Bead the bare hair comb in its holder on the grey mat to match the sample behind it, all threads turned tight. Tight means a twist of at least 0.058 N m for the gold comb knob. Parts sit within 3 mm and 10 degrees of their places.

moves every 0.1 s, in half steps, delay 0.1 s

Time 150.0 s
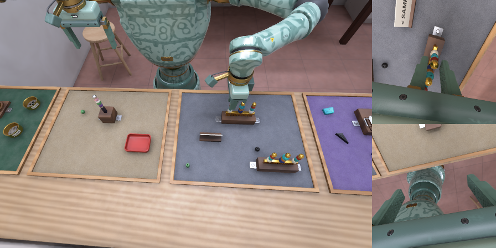C560 R424601382500600501400500507110e358561406 L534635345500600499492500600022e590584392

L500498500500390500500
L500498500500390500500
L499498502500392500500
L499498502500392500500
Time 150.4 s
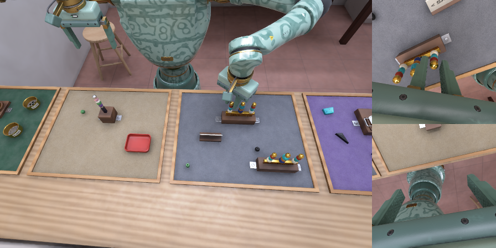C560 R424601382500600501400500507110e358561406 L534635345500600500420500560022e589580392

L500498500498390499500
L500498500498390499500
L499498502500392500500
L501500503500392500500
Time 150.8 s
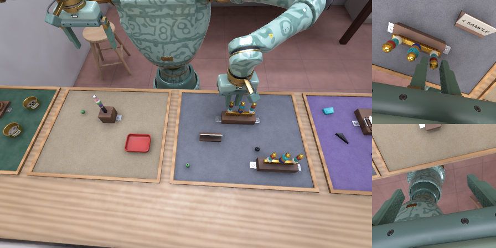C560 R424601382500600501400500507110e358561406 L534635345500600499402500481022e589575392

L502500501500390500500
L500498500500398500500
L500498500500436500500
L499498502
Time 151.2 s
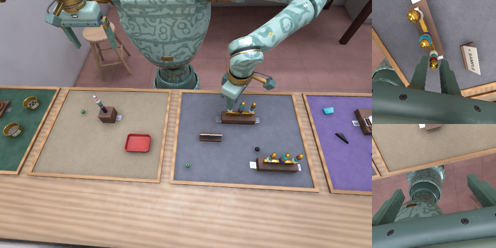C560 R424601382500600501400500507110e358561406 L534635345500600500446500416022e588571393

hold
hold
L500498500500500500478
hold
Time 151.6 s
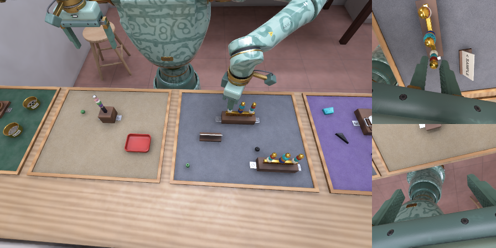C560 R424601382500600501400500507110e358561406 L534635345499600500454500411022e588570393

hold
hold
L499500502498508499500
L499500502500548500500
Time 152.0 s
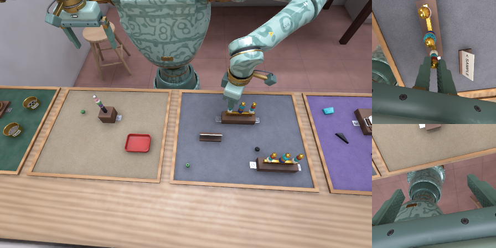C560 R424601382500600501400500507110e358561406 L534635345499600500454500411013e588570393

L499500502500588500500
L500500500500606500500
L502500501502608501500
L502500501502608501500
